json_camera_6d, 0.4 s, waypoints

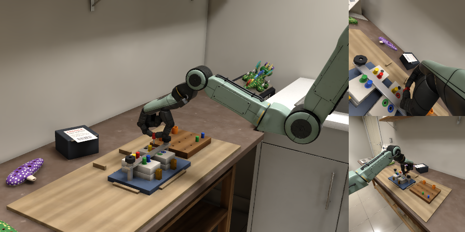R -70 70 1492, -12 92 37, -92 -24 31, 1, tips 22 40 128, 25 66 130, 8 54 76, -13 51 67. Base. Camera 1477, 5 -94 -33
{"arm": {"position": [-0.070, 0.070, 1.492], "rotation": [-0.371, 0.302, -0.878, -0.921, -0.241, 0.307], "gripper": 0.001, "thumb": [0.022, 0.040, 0.128], "index": [0.025, 0.066, 0.130], "middle": [0.008, 0.054, 0.076], "ring": [-0.013, 0.051, 0.067]}, "base": [0.000, 0.000, 0.000]}

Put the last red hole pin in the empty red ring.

{"arm": {"position": [-0.071, 0.086, 1.497], "rotation": [-0.363, 0.292, -0.885, -0.923, -0.244, 0.298], "gripper": 0.001, "thumb": [0.023, 0.048, 0.125], "index": [0.027, 0.059, 0.127], "middle": [0.008, 0.054, 0.076], "ring": [-0.013, 0.051, 0.067]}, "base": [0.000, 0.000, 0.000]}
